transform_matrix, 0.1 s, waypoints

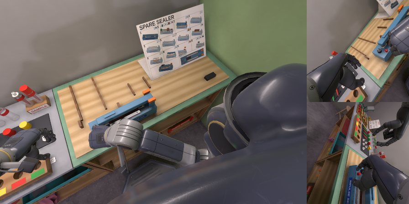R 317 54 112, 33 -12 -94, 36 93 1, 17, tips 14 25 124, 16 69 126, 7 43 73, -10 41 64, -21 39 58. L 362 224 186, 0 -1 -100, -93 38 0, 38, tips 15 -21 124, 24 -74 125, 6 -73 125, -10 -40 66, -21 -39 59. Base. Head -30 60. Camera 90 -32 681, 43 -25 -87, -50 -87 0
right matrix: -0.873 0.363 0.326 0.317 0.344 0.932 -0.119 0.054 -0.347 0.008 -0.938 0.112; gripper: 0.017; thumb: 0.014 0.025 0.124; index: 0.016 0.069 0.126; middle: 0.007 0.043 0.073; ring: -0.010 0.041 0.064; little: -0.021 0.039 0.058
left matrix: -0.378 -0.926 -0.002 0.362 -0.926 0.378 -0.006 0.224 0.006 -0.001 -1.000 0.186; gripper: 0.038; thumb: 0.015 -0.021 0.124; index: 0.024 -0.074 0.125; middle: 0.006 -0.073 0.125; ring: -0.010 -0.040 0.066; little: -0.021 -0.039 0.059
base: 0.000 0.000 0.000
head: -0.524 1.046

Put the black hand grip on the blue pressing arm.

right matrix: -0.820 0.511 0.257 0.291 0.488 0.860 -0.150 -0.012 -0.297 0.003 -0.955 0.114; gripper: 0.028; thumb: 0.015 0.017 0.124; index: 0.016 0.077 0.125; ring: -0.010 0.041 0.065; little: -0.021 0.039 0.060
left matrix: -0.365 -0.931 -0.005 0.363 -0.931 0.365 0.001 0.224 0.001 0.005 -1.000 0.186; gripper: 0.037; thumb: 0.015 -0.020 0.124; index: 0.023 -0.073 0.125; ring: -0.010 -0.040 0.065
base: 0.000 0.000 -0.001
